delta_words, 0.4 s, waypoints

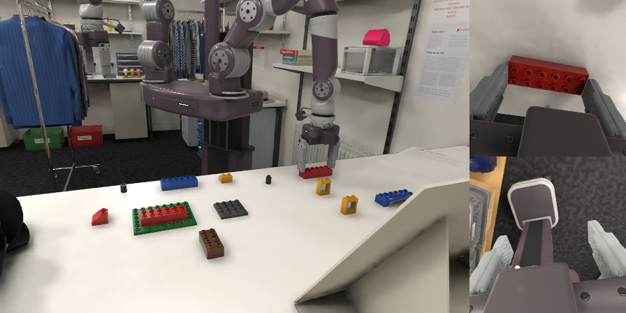R -448 94 1049, 0 100 0, -77 0 64, 94. L 250 331 846, 0 100 0, -94 0 -34, 93. Base. Camera 364, 1 34 94, 100 -3 0

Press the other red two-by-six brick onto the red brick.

R near 1 L down 2 tipleft 1 close 15 B499500500
